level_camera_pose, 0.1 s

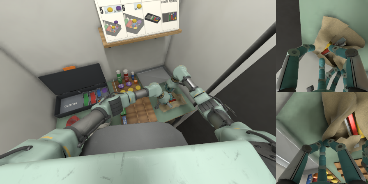R 262 674 497, -5 99 14, -68 7 -73, 0, tips 0 -4 148, 10 7 148, -5 5 148. L 244 673 367, 60 80 4, -79 58 20, 44, tips 0 30 147, 26 -15 147, -26 -15 147. Base. Head -5 55. Camera 1532, 0 82 57, 100 0 0
R566668374495599514432507427000t500500500i500500500m500500500 L561668342560580504421558520044t500500500i500500500m500500500 B500500500 E500500

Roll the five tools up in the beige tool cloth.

R566668374495599514432507427032t500526483i470482476m528481475 L561671342560580505421558520044
